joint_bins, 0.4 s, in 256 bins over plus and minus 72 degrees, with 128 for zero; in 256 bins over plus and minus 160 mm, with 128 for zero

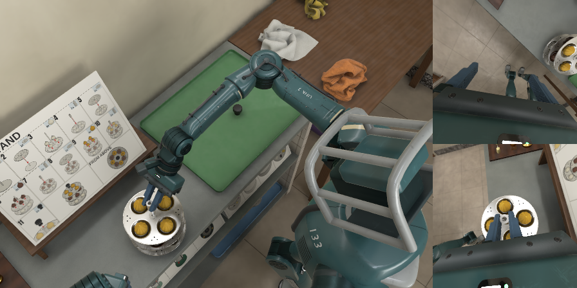R joints 101 28 -105 91 105 -41 -9, 543 10 208, 25 57 -78, 92 -39 1, 17. L joints 112 52 -97 86 103 -101 35, 495 308 303, 0 0 -100, 0 -100 0, 110. Torso joints 398. Base. Camera 232 401 1292, 15 -49 -86, -96 -28 -1

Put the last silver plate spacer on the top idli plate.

124 128 126 128 124 132 128 1 128 128 128 128 128 128 128 255 128 128 128 128
